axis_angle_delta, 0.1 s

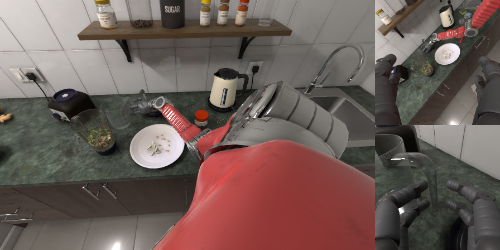R 678 -504 71, 93 5 -36, 4 -100 -4, 28, tips 19 -22 147, 18 22 146, -18 22 146, -18 -22 147. L 393 84 520, 5 -88 -48, -90 16 -40, 126, tips 18 74 147, 18 -74 147, -18 -74 147, -18 74 147. Camera 54 -68 656, 35 -58 -73, -86 -52 0

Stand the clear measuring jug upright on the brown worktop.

right position: -1.4 -0.1 0.5; gripper: 2.8; thumb: 0.0 0.0 -0.1; index: 0.0 0.0 0.0; middle: 0.0 0.0 0.0; ring: 0.0 0.0 0.0
left position: 0.0 0.0 0.0
